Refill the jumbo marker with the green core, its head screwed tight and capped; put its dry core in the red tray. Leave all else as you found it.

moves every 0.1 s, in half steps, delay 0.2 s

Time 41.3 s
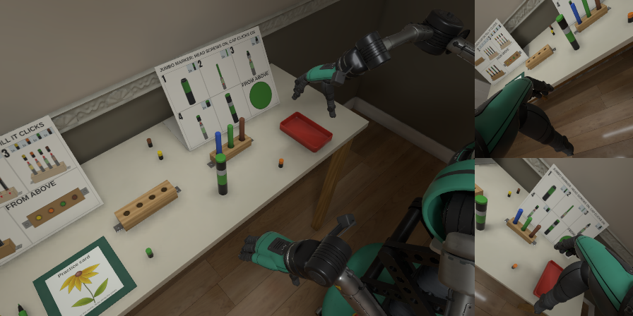C549 R547645428500600499426500568096t515488623i521606624m504606625r487607622l472604602e630615465 L516675328501600500574499432096t515512623i521394624m504394625r487393622l472396602e587676274

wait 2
Li501500500r500511501l500502501
Li502500500m501500500r500542494l502524507
Li502500500m502500500r502563467l506554496
Lr503551448l507561468
Ll505539455
Ll501511465
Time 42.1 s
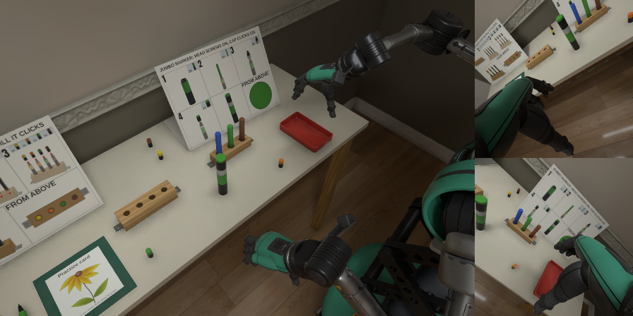C549 R547645428500600499426500568096t515488623i521606624m504606625r487607622l472604602e630615465 L516675328501600500574500432096t515512623i523395624m505394625r488437614l474423609e587676274

Ll500499484
Lr500499495l500499494
Ll501500497
Ri501500500r500489501l500498501
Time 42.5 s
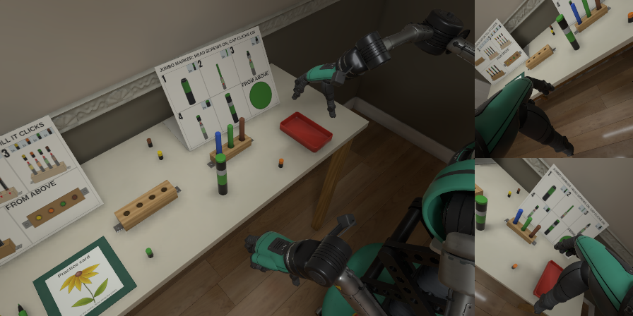C549 R547645428500600499426500568096t515488623i521606624m504606625r487607622l472604602e630615465 L516675328501600500574500432096t515512623i523394624m506394625r490461571l478461563e587676274

Ri502500500m501500500r500458494l502476507 Lr500500499
Ri502500500m502500500r502437467l506446496
Rm502500500r503449447l507439468
Rr502477457l505461455
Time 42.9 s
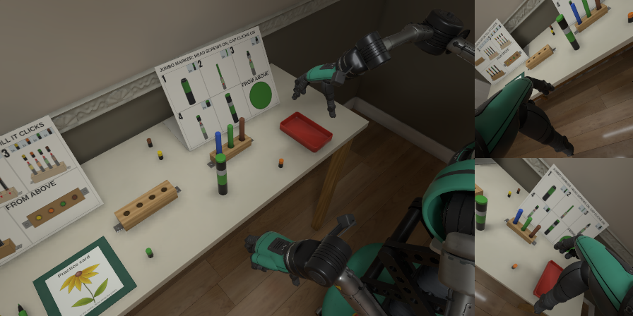C549 R547645428500600499426500568096t515488623i522605624m504606625r487590622l472598605e630615465 L516675328501600500574500432096t515512623i523394624m506394625r490460566l479461560e587676274

Rl501488464
Rr500500496l500500486
Rr500500498l501500497
Rr500500498l501500498 B501503499
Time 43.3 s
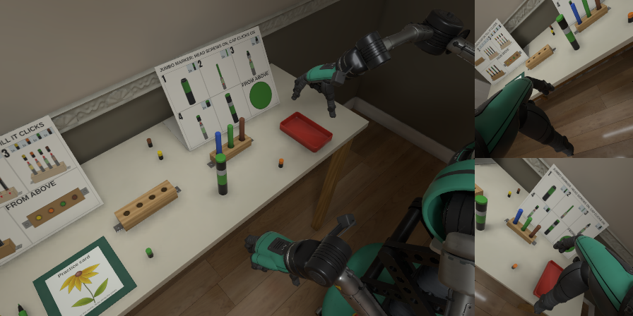C549 R547645428500600499426500568096t515488623i523606624m506606625r490540572l479537570e630615465 L516675328501600500574500432096t515512623i523394624m506394625r490460566l479461560e587676274

Rr500500498 B504510498
Rr500500498 B508519497
Rr500500498l500501499 B511529495
Rr500500498 B515538493
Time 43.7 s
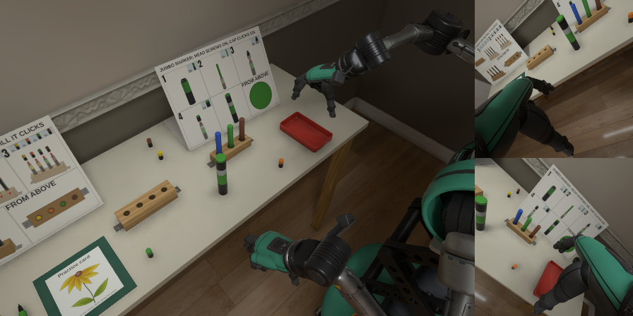C549 R546645428499600499426500568096t515488623i523606624m506606625r490540569l479538562e629615464 L515675328500600500574500432096t515512623i523394624m506394625r490460566l479461560e586676273

Rl500501499 B518546491
B521553490
B523559488
R497500499 B525562488
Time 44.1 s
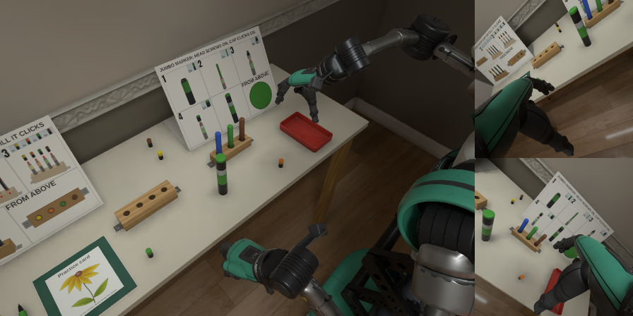C549 R533645423499600499428500569096t515488623i523606624m506606625r490540567l479539560e617615457 L499675323501600500572500431096t515512623i523394624m506394625r490460566l479461560e570676267

B525564488
B526565488
B526565487
B525562488
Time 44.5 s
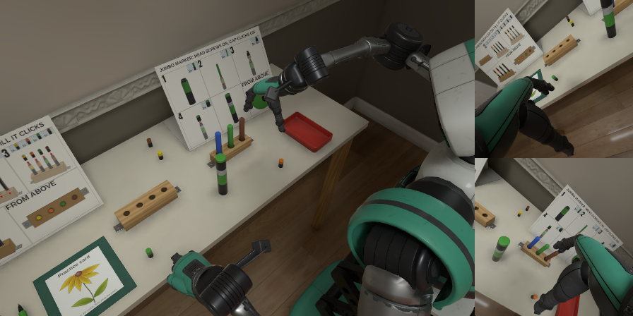C549 R510645414500600499430500572096t515488623i523606624m506606625r490540567l479539560e595615446 L473675316501600500570499428096t515512623i523394624m506394625r490460566l479461560e542676258

B522558489
B520552490
B518545491
B515537493
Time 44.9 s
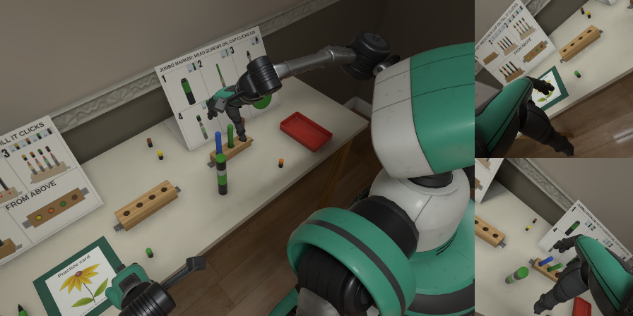C549 R486645407500600499433500574096t515488623i523606624m506606625r490540567l479539560e573615436 L446676310501600500567499426096t515512623i523394624m506394625r490460566l479461560e513676250

B511528495
B507518497
B503509499
hold
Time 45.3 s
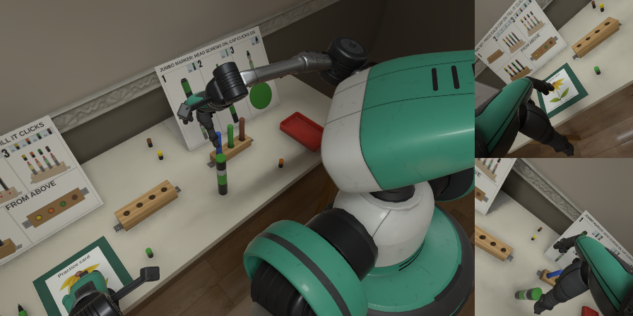C549 R472646403500600499434501575096t515488623i523606624m506606625r490540567l479539560e559615430 L429676307501600500566499425096t515512623i523394624m506394625r490460566l479461560e495676245

hold
hold
hold
hold
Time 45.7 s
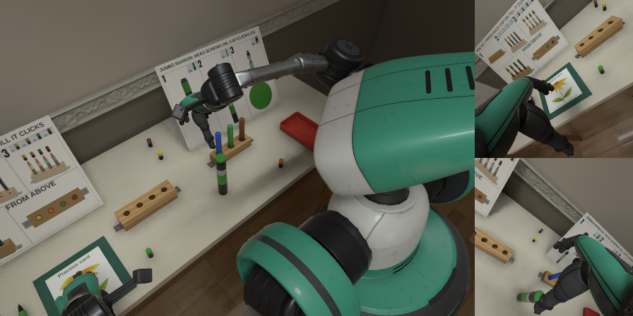C549 R471645402500600499434500576096t515488623i523606624m506606625r490540567l479539560e557615429 L428675306501600500566500424096t515512623i523394624m506394625r490460566l479461560e493676244

hold
hold
R504502501500510500500t500502501i500495501m500498500 L513498521507498496500t500498501i500505501m500502500
R504506501500524500500t500507501i500489501m500492500 L523500545513498489500t500493501i500511501m500508500
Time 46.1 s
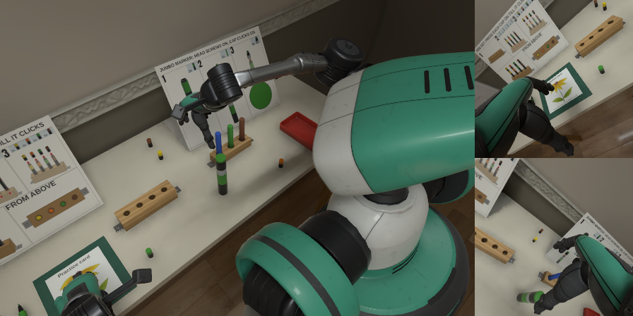C549 R470645402500600499434500576096t515488623i523606624m506606625r490540567l479539560e557615429 L428675306501600500566499425096t515512623i523394624m506394625r490460566l479461560e493676244

R506508500500546500500t500511501i501486501m500488500e479460475 L535500568526496477500t500489501i501514501m500512500
R506510500500566500500t500513501i501488500m500488500e474428460 L545500584537494467500t500488501i501512500m500512500
R509510501502582499500t500512500i500489500m500488500e469418443 L552500594546492460500t500488500i500504500m500511500
R513512500501590497500t500512500i500489500m500488500e460428431 L553502598551490456500t500495500i500503500m500505500
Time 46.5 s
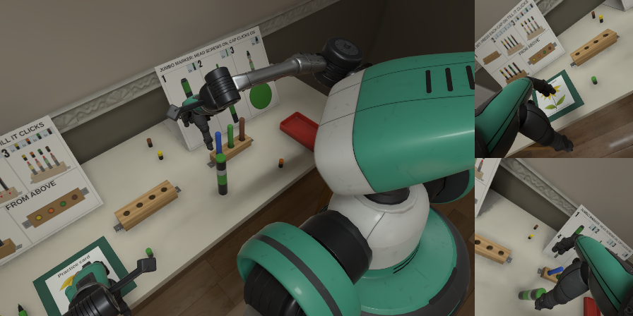C549 R471647402500600499449501586087t515495624i523594626m506599625r490540567l479539560e555612427 L433675315509599510567501426087t515505624i523406626m506401625r490460566l479461560e492678246

R513514502502594499500t500512500i500495500m500488500e456454430 L554506600554490453500t500496500i500502500m500504500
R513510502503594501500t500505500i500496500m500495500 L555504602555490455500t500493500i500506500m500503500r500500499l500500499
R516518503500594500500t500504500i500497500m500495500e458510455 L557506603555490455500t500498500i500501500m500502500r499500500
R518520503499594498500t500503500e465500451 L558506605555490455500t500493500i500503500m500504500r500500499
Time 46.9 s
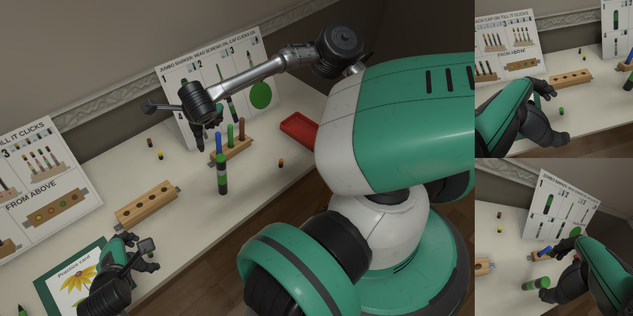C549 R473649402500600500509501600058t515510624i524582626m506584625r490540567l479539560e548598414 L444675337536583543572504431069t515496624i524412626m506411625r490460566l479461560e496686255

R520520502500592500500t500504500r500501499l500500499e470488447 L560506606555490455500t500502500i500498500m501500500r500500501e579528548
R519520500502592499500t501515498i499492499m500492498r500500497l500500498e475488449 L560508605553490455500r501500500e564508510
R519520500500592500500t500502500i500498500m500498500r500500499l501500500e477496457 L559514603549490457500m500498500r500500501l500500501e542494486
R517520501500594500500t500497500i500501500m500501500r500500501l500500501e481504468 L557524597546492460500e532496494
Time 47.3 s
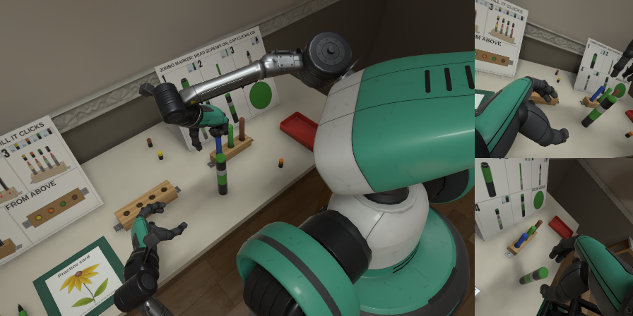C549 R476653403500600499564500577050t515514625i524579626m506579625r490540567l479539560e540598404 L456675357552551569578505437061t515490625i524415626m506414625r490460566l479461559e510695266

R515518501500594500500e487510485 L551534584534492470500r499500500e522500503
R515518501500592500500 L543542572522494482500e506502504
R513514500498592501500e507528542 L538548559510496492500e493502504
R513514500498592501500e520536567 L533554550501498497500
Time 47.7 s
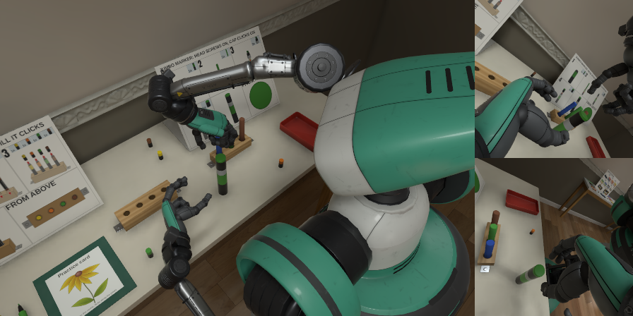C549 R480658403500600501599500511046t515516624i524578625m506578625r490540566l478539560e536598397 L469677380557505582582501443065t515493624i524413626m506413625r490460567l479461560e517695265

R511512501500586500500l501500500e531538576 L526550542
R511510501500576500500e540534575 L521538531e500506513
R508508499498558501500e535522556 L511522515e494502502
R506506500499536503500e526508534 L503508503e495500497
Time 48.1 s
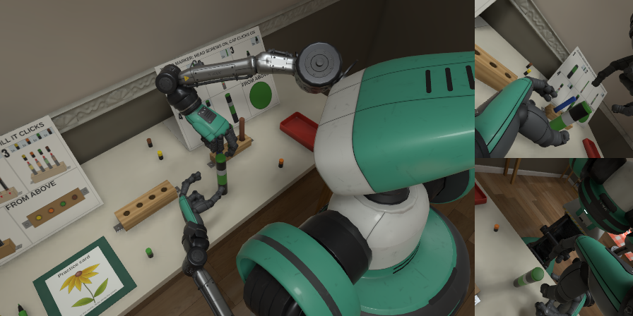C549 R482660403500600501586500449048t515515624i524578625m506578625r490540566l478539560e540604408 L476687392556500583583500444066t515493624i524413626m506413625r490460566l479461560e516696268

R504502499500516500500
R501500497500506500500
hold
R500500500
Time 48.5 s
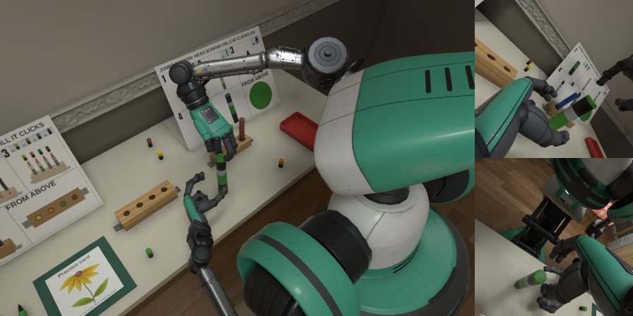C549 R484662403500600500567500426048t515515624i524578625m506578625r490540566l479539560e545607416 L477690394556500583583500444066t515493624i524413626m506413625r490460566l479461560e516696269

Rt500503500i500498500m500498500 Lt500498500i500502500m500503500
R500502500500510500500t500507500i500497500m500497500r500500499l500500499 L504504505t500495500i500508500m500508500
R500504500500524500500t500502500i500498500m500498500l500499500 L505508509i500510500m500505500
R501504502500544500500t500507499i500496499m500497499l500500499 L509512514t500496500i500504500m500505500e498502507
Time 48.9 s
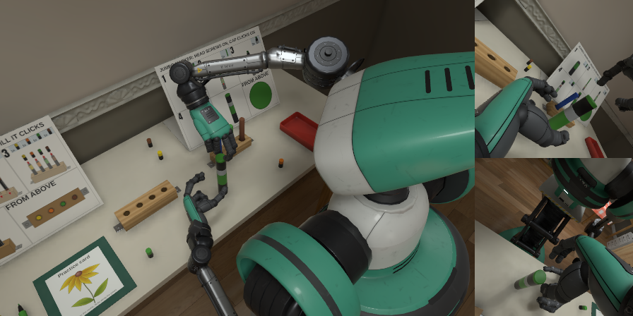C549 R484662403500600500566500425046t515516624i524577625m506577625r490540566l479539560e545607416 L477690394556500583583500444064t515493624i524414626m506414625r490460566l479461560e516696269

R501506504501564502500t500498500i501500500m500500501l500500501 L509514516t500496500i500503500m500504500e491502503
R501506504501580502500i500501500l501500500 L511516515t500496500e488500502
R501508502501590502500m500501501 L511516515t500496500e489502504
R501506502501592502500 L509514516t500493499i500504499m500504499r500500499l500500499e496502508
